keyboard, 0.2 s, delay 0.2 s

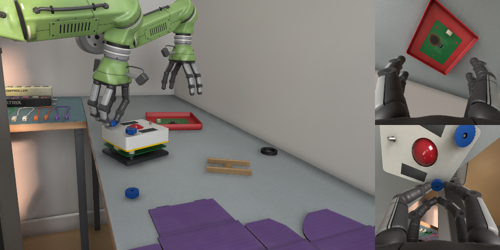R -194 179 706, -19 98 7, -35 0 -94, 20, tips 18 -18 146, 18 18 146, -18 5 146, -18 -6 146. L -16 144 1032, 0 100 0, -70 0 72, 126, tips 18 73 147, 18 -73 147, -18 -73 147, -18 73 147. Base. Camera 270, 1 26 97, 100 -4 0

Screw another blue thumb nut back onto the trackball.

R> d7 r1 w3 e25 x16 middle 0 -1 -1 ring 0 1 -1
